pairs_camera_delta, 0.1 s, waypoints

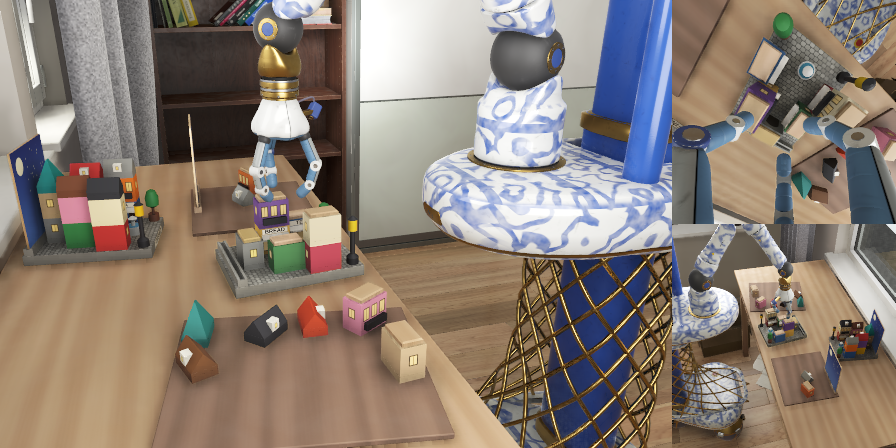R -90 -59 963, -2 93 38, 42 35 -84, 57, tips 0 -45 147, 28 17 146, -28 16 146. Base. Camera 447, -1 -93 -37

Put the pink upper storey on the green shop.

position x=+30 y=+16 z=-42 rotation rx=+0.0 ry=-4.0 rz=-2.1 grip=+1 thumb thumb_x=+0 thumb_y=+0 thumb_z=+0 index index_x=+0 index_y=+0 index_z=+0 middle middle_x=-1 middle_y=+1 middle_z=+0 | base forward=+0 left=+0 turn_left=+0.0
